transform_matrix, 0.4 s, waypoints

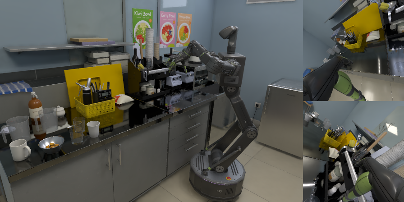R 536 -373 328, 36 4 -93, 87 35 35, 65, tips 15 -8 124, 15 101 125, 6 44 74, -10 40 66, -22 40 59. L 426 224 391, 0 0 -100, -100 0 0, 96, tips 15 12 123, 21 -106 124, 4 -106 125, -13 -107 122, -28 -104 102. Base. Camera 370 1801 707, 15 -93 -33, -99 -17 2
right matrix: -0.339 0.870 0.359 0.536 0.937 0.348 0.041 -0.373 -0.089 0.350 -0.932 0.328; gripper: 0.065; thumb: 0.015 -0.008 0.124; index: 0.015 0.101 0.125; middle: 0.006 0.044 0.074; ring: -0.010 0.040 0.066; little: -0.022 0.040 0.059
left matrix: -0.002 -1.000 0.000 0.426 -1.000 0.002 0.001 0.224 -0.001 0.000 -1.000 0.391; gripper: 0.096; thumb: 0.015 0.012 0.123; index: 0.021 -0.106 0.124; middle: 0.004 -0.106 0.125; ring: -0.013 -0.107 0.122; little: -0.028 -0.104 0.102
base: 0.000 0.000 0.000

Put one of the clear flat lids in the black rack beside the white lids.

right matrix: -0.161 0.976 0.149 0.536 0.981 0.175 -0.082 -0.369 -0.106 0.133 -0.985 0.172; gripper: 0.072; thumb: 0.015 -0.012 0.123; index: 0.015 0.106 0.124; little: -0.021 0.040 0.059
left matrix: -0.001 -1.000 -0.002 0.427 -1.000 0.001 -0.001 0.226 0.001 0.002 -1.000 0.390
